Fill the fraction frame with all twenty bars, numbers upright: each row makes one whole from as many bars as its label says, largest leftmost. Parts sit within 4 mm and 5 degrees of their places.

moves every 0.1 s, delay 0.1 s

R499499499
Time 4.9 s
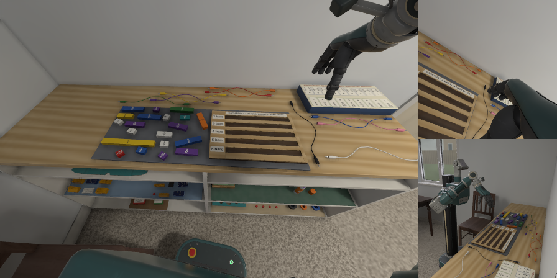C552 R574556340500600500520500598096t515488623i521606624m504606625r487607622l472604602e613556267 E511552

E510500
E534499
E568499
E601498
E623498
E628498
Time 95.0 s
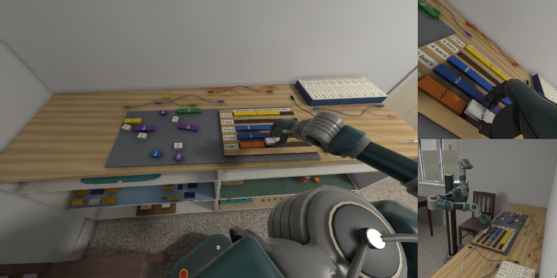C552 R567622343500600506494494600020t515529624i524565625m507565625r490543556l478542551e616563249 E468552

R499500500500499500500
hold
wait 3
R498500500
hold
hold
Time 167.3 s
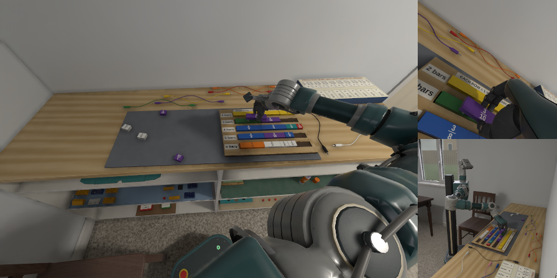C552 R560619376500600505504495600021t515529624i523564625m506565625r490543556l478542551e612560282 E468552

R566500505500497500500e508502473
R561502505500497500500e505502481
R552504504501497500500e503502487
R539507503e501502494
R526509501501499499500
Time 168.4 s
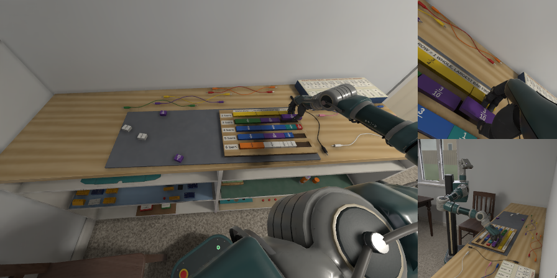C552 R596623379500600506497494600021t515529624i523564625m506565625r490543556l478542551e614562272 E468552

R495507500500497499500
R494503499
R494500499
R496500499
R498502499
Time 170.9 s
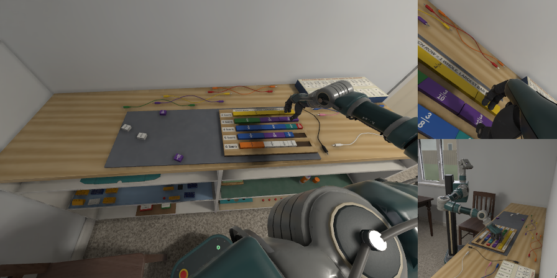C552 R589620380501600506494494600033t515523624i524571625m506571625r490541564l479539558e614560275 E468552

R442497505r500499501l500500502e492498527
R436499505r500499501e489497533
R435499505500501500500r500499501e487496535
R435499505
R436499505500501500500
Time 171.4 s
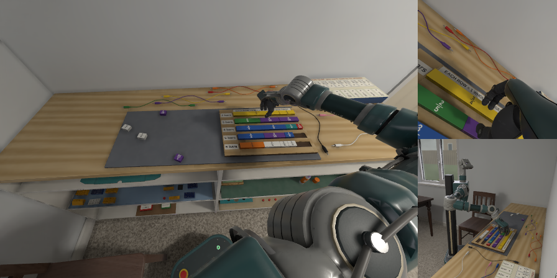C552 R558620383501600506496494600033t515523624i524571625m506571625r490540566l479539560e608558291 E468552

R436500505499501500500
R436500504499501500500
R436499505500501500500
R436499505501501500500
R436499505500502500500e457490542
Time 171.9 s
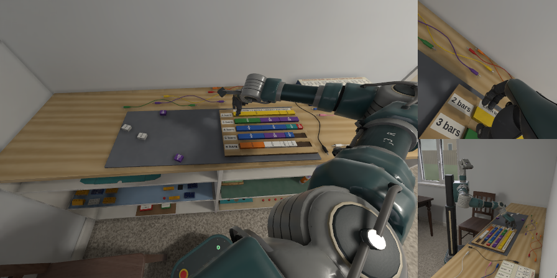C552 R525620386501600505498495600033t515523624i524571625m506571625r490540566l479539560e593553314 E468552

R437499504e454489539
R436498505
R437499504500501500500
R436499504
R437499504500501500500
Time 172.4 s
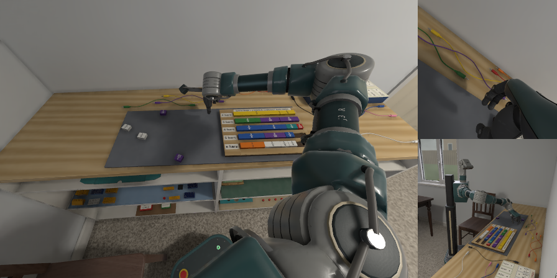C552 R493620389501600504500496600033t515523624i524571625m506571625r490540566l479539560e567549331 E468552

R436499505501501500500
R436499505
R436499505501501500500e438500511
R437499504500501501500
R443501503500501501500
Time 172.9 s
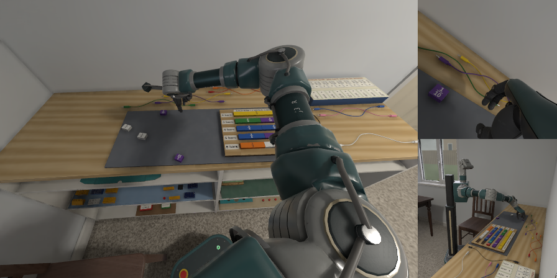C552 R461620392501600504502496600033t515523624i524571625m506571625r490540566l479539560e536549339 E468552

R451503503
R464504502501501500500
R475505501
R488503500
hold
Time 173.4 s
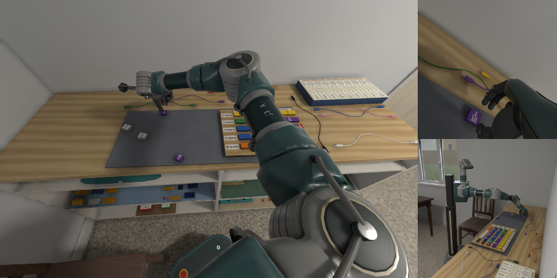C552 R444622394501600504503496600033t515523624i524571625m506571625r490540566l479539560e519553338 E468552

hold
hold
R500509499
R500517498500499500500
R500519498
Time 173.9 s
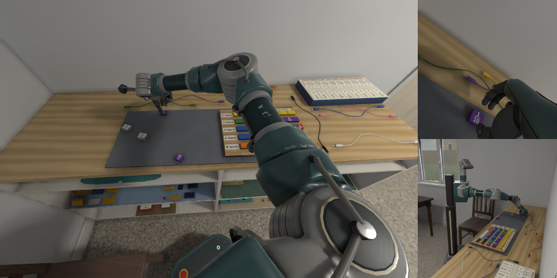C552 R444626394501600504503496600033t515523624i524571625m506571625r490540566l479539560e518555338 E468552

R500512499t500501500i500498500m500498500
Rt500503500i500496500m500496500
Rt500503500m500496500
Rt500503501i500496500m500496500
R500497499t500502501i500496500m500496500
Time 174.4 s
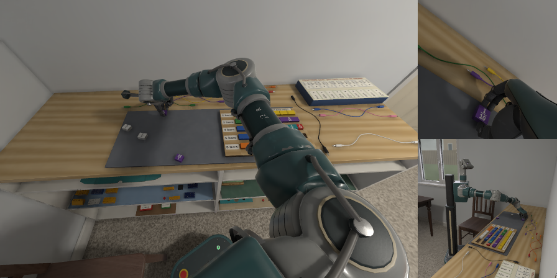C552 R444629394500600504502496600026t515526624i524567625m506567625r490540566l479539560e518556338 E468552

R500493499t500503500i500496500m500496500
R500487499i500499500m500499500
R500480498t501512497i499497499m500497498r500500498l500500498
R500476498t502519495i499493498m500493497r500500497l501500497
R500483498t502520493i499491497m500491496r500500497
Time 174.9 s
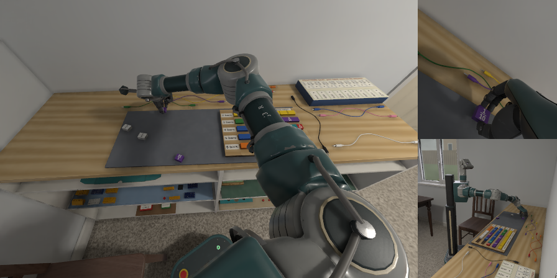C552 R444622394500600504502495600021t515529624i523565625m506565625r490540564l479539558e519553338 E468552

R500493499t501520494i499489497m500489496r500500497l501501497
Rr500500497
Rr500500497l500500498
R502499498r500500497l500500498
R514496495
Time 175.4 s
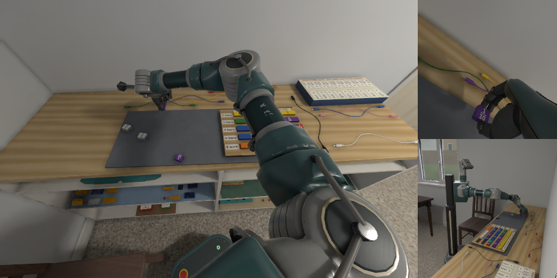C552 R444621394500600504502496600020t515529624i524564625m507564625r490540560l479540554e520552338 E468552

R529493492r500501497l500501498
R547494487500499500500
R559497484
R565499483t502520493r499501499l500501499
R564499483500499500500
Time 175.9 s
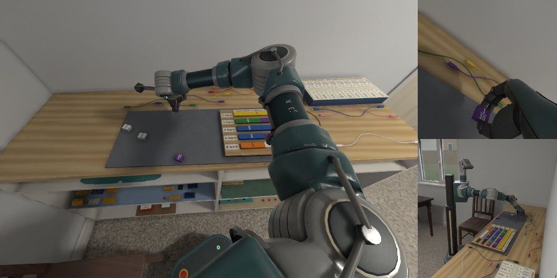C552 R468619388500600505501495600020t515529624i524564625m507564625r490541557l478541552e545549338 E468552

R564500482
R564499482t502520494r500502499l500501499
R565500482499499499500
R564500483
R564500483500499500500
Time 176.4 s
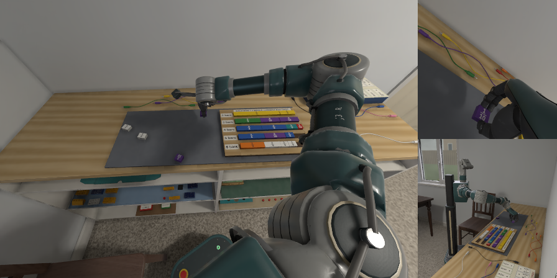C552 R501619380500600505500495600020t515529624i524564625m507564625r490543556l478542551e577550326 E468552

R564499483
R565500482500499500500
R564499483
R564499483500499500500
R563499483500499500500e538516437
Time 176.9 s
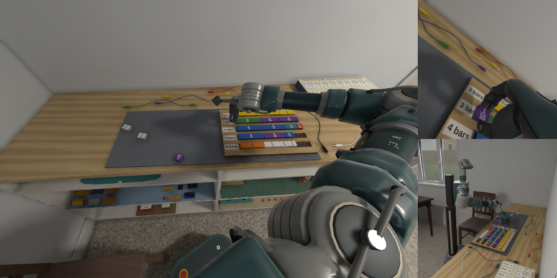C552 R533619371500600505498495600020t515529624i524564625m507564625r490543556l478542551e603555300 E468552

R564500483
R563500483500499500500
R564500483
R564499483e513507442
R564499483500499500500e508506446
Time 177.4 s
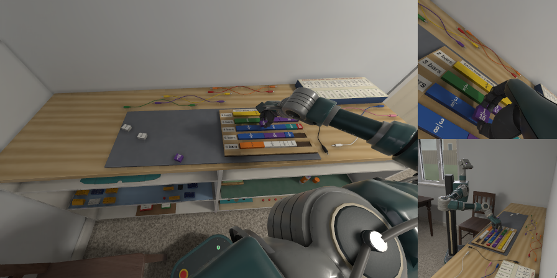C552 R566619363500600505497495600020t515529624i524564625m507564625r490543556l478542551e615561269 E468552

R563500484
R558503486
R550505487
R536508491e500500481
R524509494501499499500
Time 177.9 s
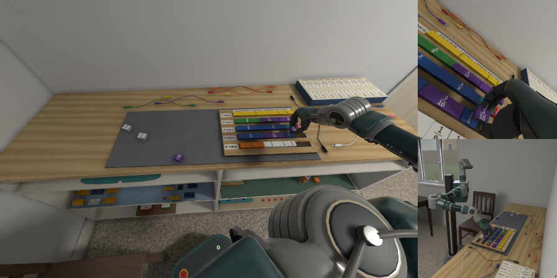C552 R594621356500600505496495600020t515529624i524564625m507564625r490543556l478542551e616560251 E468552

R511506497
hold
hold
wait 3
R498500501
hold
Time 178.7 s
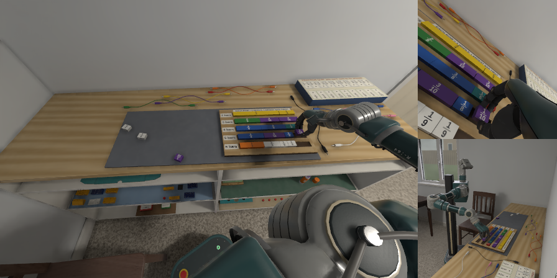C552 R597622355500600506495494600020t515529624i524564625m507564625r490543556l478542551e616561249 E468552

hold
hold
R498504500t503521494
R498508500499501501500
R498509500
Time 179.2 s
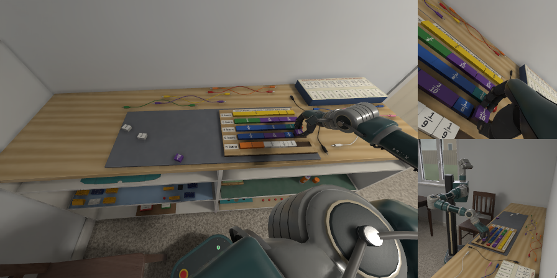C552 R596624356500600506495494600020t516529624i524564625m507564625r490543556l478542551e616561250 E468552

R498508500500500500500
R497506500
R497504499t502516496i499492498m499493498
R495502499t501506498i500498499m500498499
R494502500t500499500i500501500m500501500
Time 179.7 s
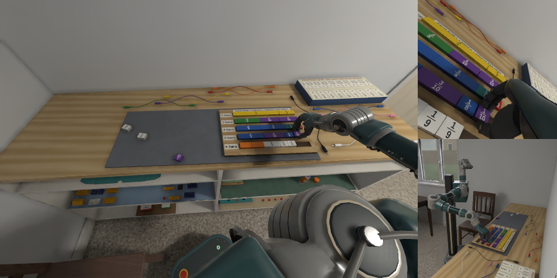C552 R596626356500600506495494600021t515528624i524565625m507565625r490543556l478542551e616561251 E468552

Ri500501500m500501500
Rt501498500i500502500m500502500
R498501500t502498500i500502500m500502500
R498498500t502496500i500503500m500503500
R499491500t502496501e500501499
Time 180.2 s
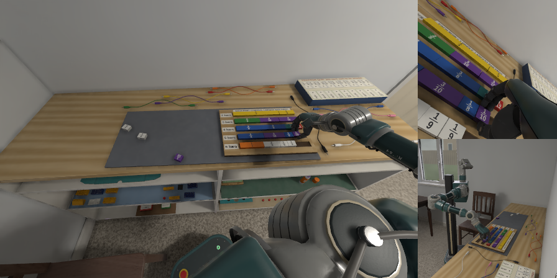C552 R595626356500600505495495600027t516525624i524568625m507568625r490543556l478542551e616561251 E468552

R499484500t501497500r500499501l500499501e500500498
R499487500t499499500r500499502l501498504
Rr500498506l500499503
R499499500t499501500r500499504l501498505
Rm500501500r500499507l500500503
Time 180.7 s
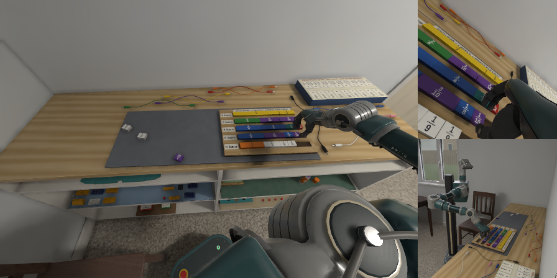C552 R595622356500600505495494600031t515523624i524569625m507569625r490541561l478540555e616561250 E468552

R496499500t500499500i500502500m500502500r500499505l500500503
R484496500500501500500t500499500r500499503l500500502
R468493502500502500500r500500502
R450494503500503500500r500500501e500504520
R437497504500503500500l501500501e498508532
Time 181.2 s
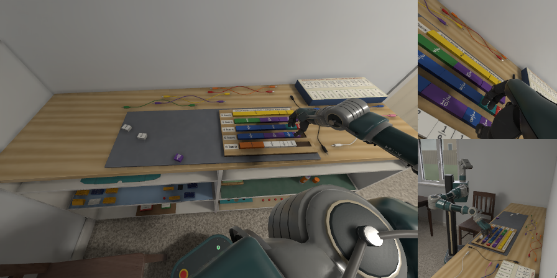C552 R583620357500600506498494600033t515523624i524571625m507571625r490540566l478540558e616561254 E468552

R431499504500504499500e497507541
R430499505500504499500e494502551
R430500504500504500500l500499501e489497559
R431500504499504500500e485489565
R431500504499504500500e477485570
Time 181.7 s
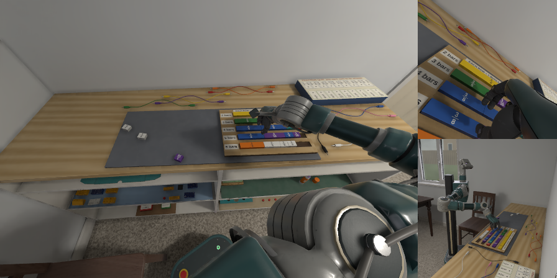C552 R549620359501600506505494600033t515523624i524571625m507571625r490540566l479539560e612561281 E468552

R431499504500504500500
R431499504500504500500
R432500503500504500500
R432500503500505500500
R431499503500505500500
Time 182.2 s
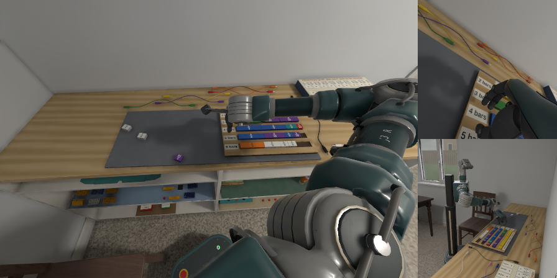C552 R514620362501600505512495599033t515523624i524571625m507571625r490540566l478539560e589551317 E468552

R430499503500504500500e431487548
R431499503500503500500e428488539
R432499503500504500500
R432499503500504501500
R432499503500504501500
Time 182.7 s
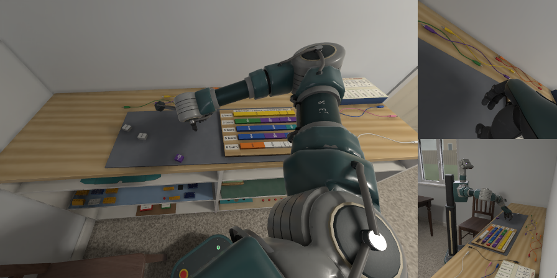C552 R479620364501600505519495598034t515523624i524571625m507571625r490540566l478539560e552547336 E468552

R432499503500504500500
R431499503500504500500
R431499503501504500500
R432498503501504501500
R432499503501504501500
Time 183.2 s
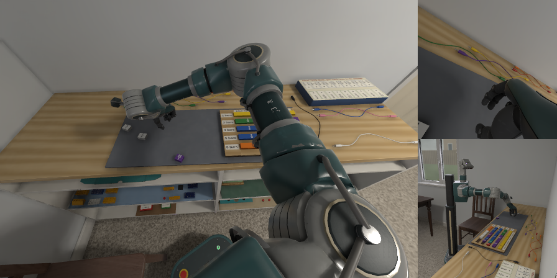C552 R445620366502600504527495596034t515523624i524571625m507571625r490540566l478539560e517549337 E468552

R432499504500504501500
R433500504500503500500
R438500503501503500500
R446502502501503501500
R460504502e452521465
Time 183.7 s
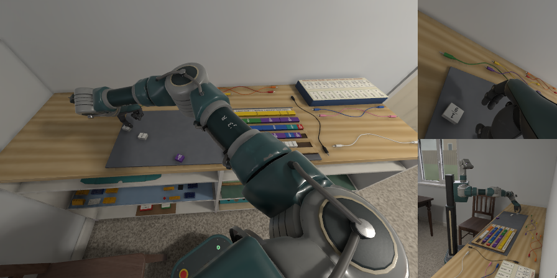C552 R413621368502600503533496594034t515523624i524571625m507571625r490540566l478539560e483556323 E468552

R475505502501501501500e467522472
R489504501
hold
hold
R502500500501500500500
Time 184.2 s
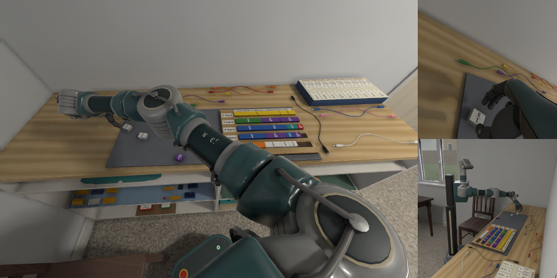C552 R406622369502600503534496594034t515523624i524571625m507571625r490540566l478539560e475561316 E468552

R501501500
R502508499
R502516498e501515497
R502517498e500517496
R502513499t500503500i500497500m500497500
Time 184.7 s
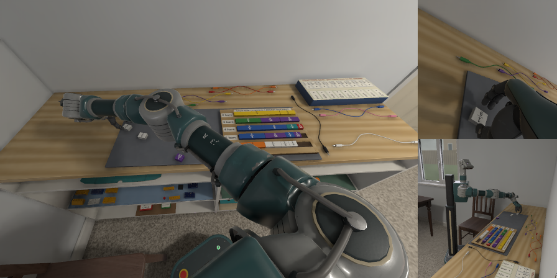C552 R406627369502600504534496594034t515523624i524571625m507571625r490540566l478539560e475565315 E468552

R501505499501500500500t500505500i500495500m500495500
Ri500495500m500495500
Rt500504500i500495500m500495500
R501497499t500504500i500496500m500496500
R501493499t500504499i499498499m500498499
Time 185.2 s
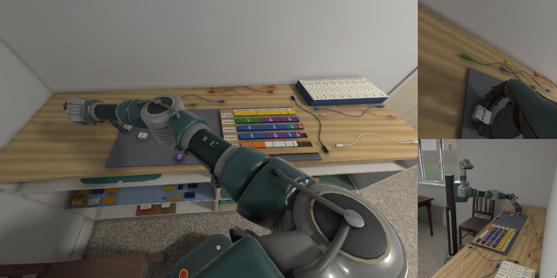C552 R406629369502600505534495594023t515527625i524565626m507565626r490540566l478539560e475566315 E468552

R501487499t501513496i499495498m499495497r500500497l501501498
R501480499t502521493i498492497m499492496
R501477499i499491497m499491496r500500497l501500497
R500483498t501520494i499489497m500490497r500500497l500500497
Rr500500497
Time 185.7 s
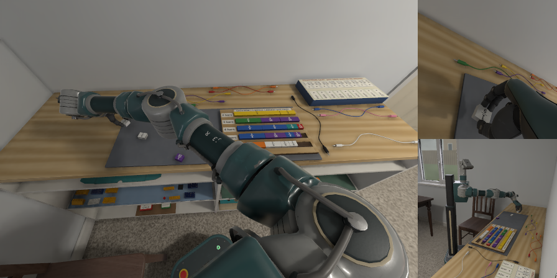C552 R406620369501600505534495594021t516529624i524565625m506565625r490540562l479539556e476561317 E468552

Rr500500497l500500498
Rr500500497l501501498
hold
Ri498490497r500501497l500501498
R502499498
R503499498
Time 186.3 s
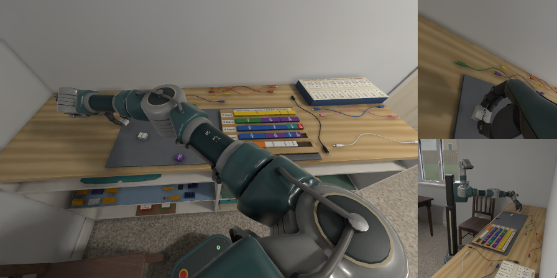C552 R406620369502600504534495594021t515529624i524565625m507565625r490541557l479541552e476561317 E468552

Rr499501499l500501499
hold
hold
R512496495500508500500m499490496r500502499l500500499
R526493490500517500500
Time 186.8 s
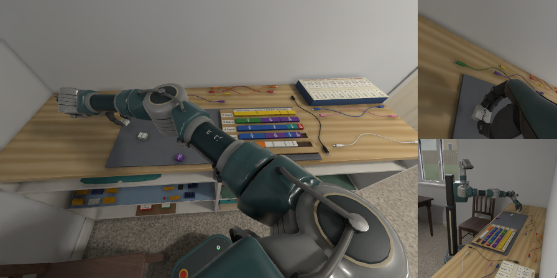C552 R408620368502600504537495593021t515529624i523565625m507565625r490542556l478542551e478561318 E468552

R542492486500527500500
R552495483500534500500
R560498481500540499500e527500518
R564500480499542499500e530493519
R567499481499542499500e536482520
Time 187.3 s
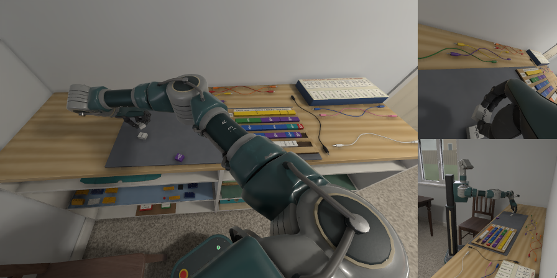C552 R434618360503600503583495556020t515529624i523565625m506565625r490543556l478542551e492559328 E468552

R568499482499540499500e540477520
R568499483499539499500
R567499483499538499500
R567499484499537499500
R567499485499535499500
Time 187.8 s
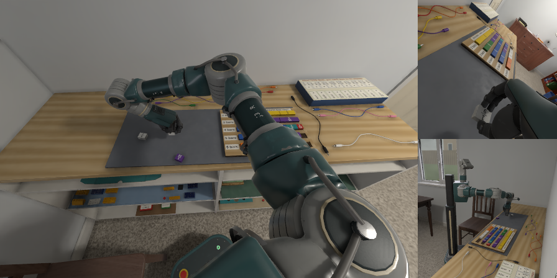C552 R468618352504600501600496493020t515529624i523565625m506565625r490543556l478542551e516552338 E468552

R567500486498534499500
R567500487499533499500
R567500488499531499500
R566499489499529499500
R566499490499528499500
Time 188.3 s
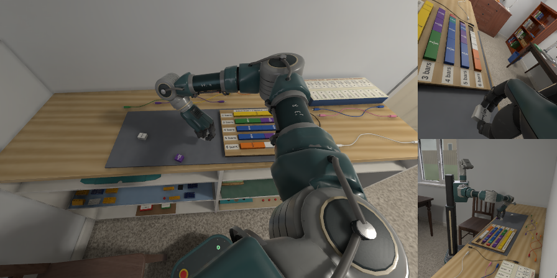C552 R501618346504600497581495441020t515529624i523565625m506565625r490543556l478542551e551553337 E468552

R566499491499527499500
R566499492499525499500
R565499493499523500500
R565500495500522500500
R565500496500520499500
